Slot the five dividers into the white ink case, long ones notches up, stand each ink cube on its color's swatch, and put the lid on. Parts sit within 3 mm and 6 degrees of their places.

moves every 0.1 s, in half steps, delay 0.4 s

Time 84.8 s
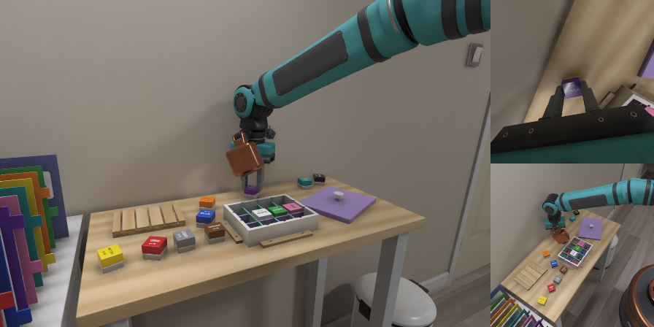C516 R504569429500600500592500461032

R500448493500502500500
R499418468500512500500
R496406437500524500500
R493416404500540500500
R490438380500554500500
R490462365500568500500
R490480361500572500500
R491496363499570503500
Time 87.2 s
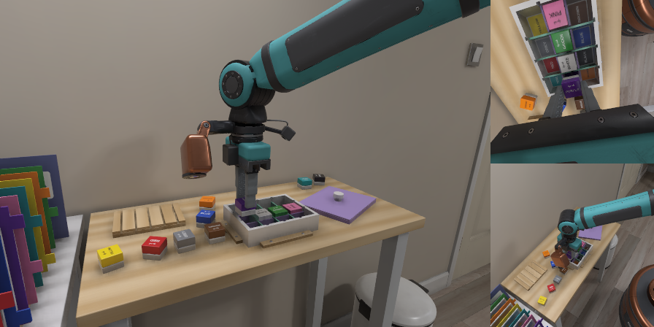C516 R500559383500600500543500410032

R503528498
hold
hold
hold
R502498499
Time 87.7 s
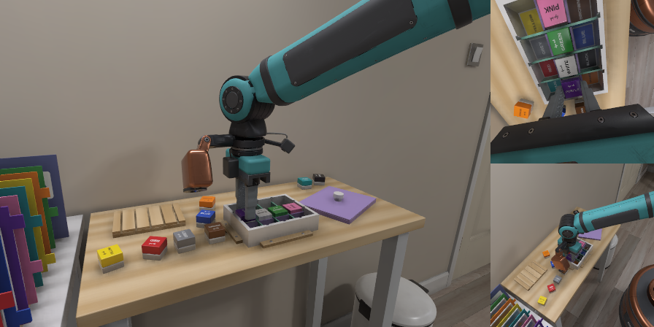C516 R500566383500600500543500410032

hold
hold
R503498501500500500513
hold
hold
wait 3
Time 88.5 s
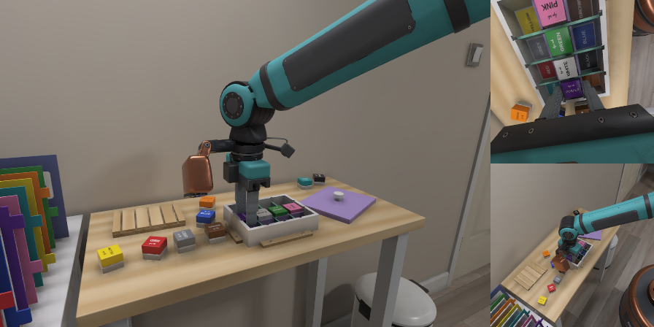C516 R500568383500600500543500410045

R498476497500498500500
R490456492500494500500
R462442476500476500500
R433444459500456500500
R410458445500436500500
R400472439500422500500
R400486437500416500500
R399494438500414500500
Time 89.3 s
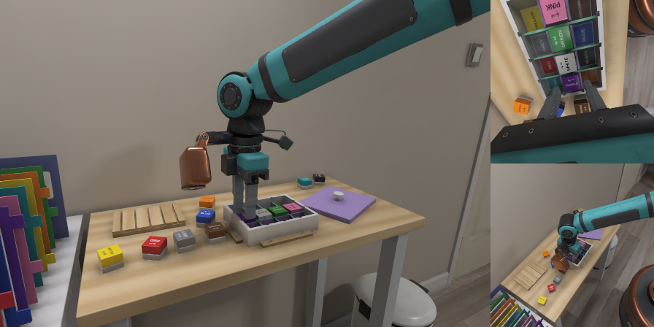C516 R497561381500600500550500413045

R400502437498416501500
R401508438498422501500
R414518447498440501500
R432524457500462500500
R458526474500482500500
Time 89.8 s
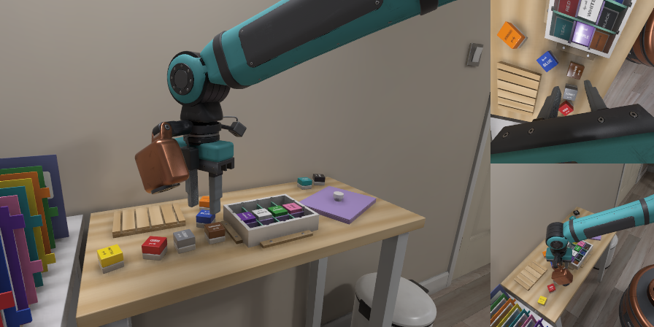C516 R475557369501600501589500454045

R480524486
R495518496499498503500
R501512497
hold
hold
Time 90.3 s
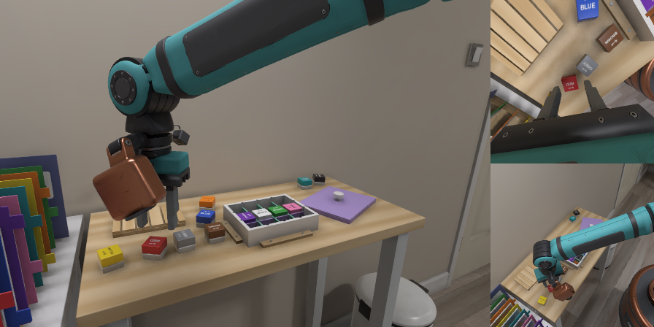C516 R460562359501600500599499487045

hold
R503498501
hold
hold
hold
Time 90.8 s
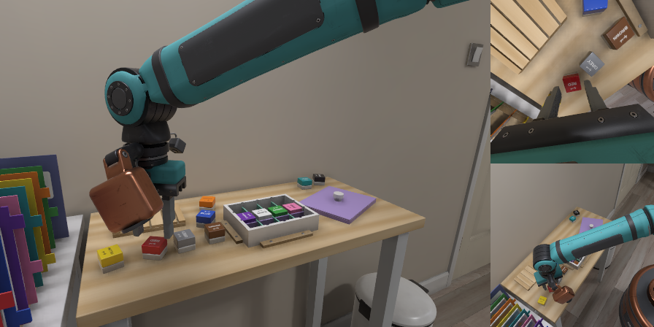C516 R459564359500600500599500488045

R502508499
R502518499
R502526499
R503522501
R503512501
hold
R502500499
R502498499
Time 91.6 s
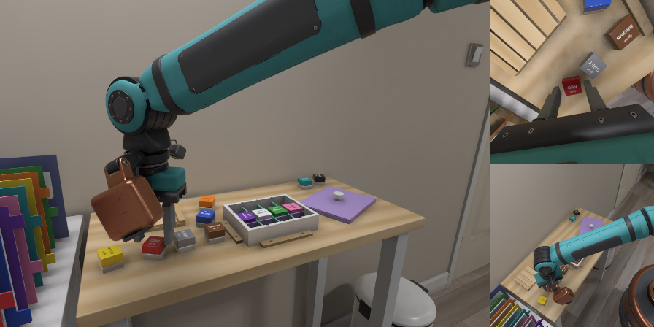C516 R459568359500600500599500487045

hold
hold
R502496499500500500479
hold
hold
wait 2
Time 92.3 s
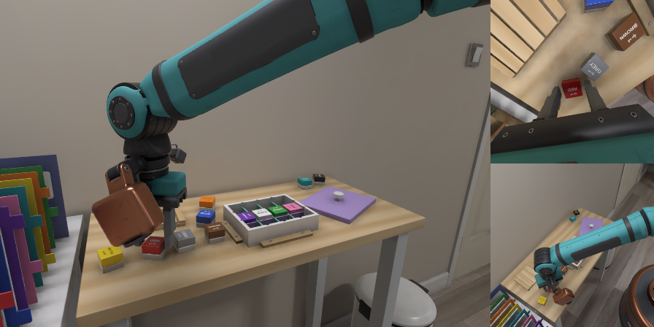C516 R459569359500600500599500487045

hold
R504474500500500500490
R508450505500498500500
R529422520500492500500
R551412541500484500500
R579420564500474500500
R595438578500466500500
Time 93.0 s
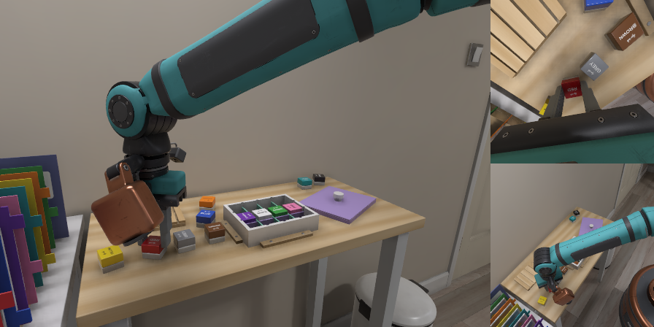C516 R460566359500600500599500488032

R603460585500460500500
R609476586502454499500
R611488589502452499500
R611496589502454499500
R607506587501458497500
